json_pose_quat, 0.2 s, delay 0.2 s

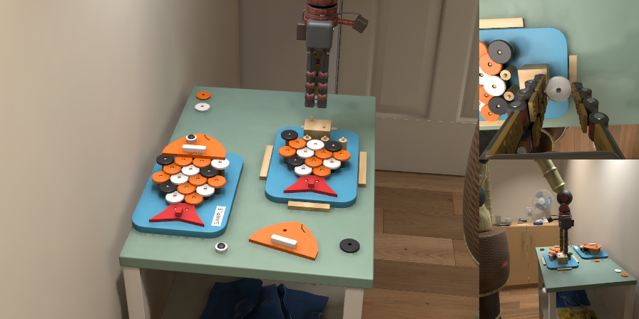R 531 102 893, 1 0 -100, 49 -87 1, 34. Base. Camera -244 1334 1669, 52 -65 -55, -79 -62 -2
{"arm": {"position": [0.531, 0.102, 0.893], "rotation": [0.003, 0.967, 0.256, 0.007], "gripper": 0.034}, "base": [0.000, 0.000, 0.000]}

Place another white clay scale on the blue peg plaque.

{"arm": {"position": [0.452, 0.138, 0.885], "rotation": [0.000, 0.967, 0.256, 0.003], "gripper": 0.029}}
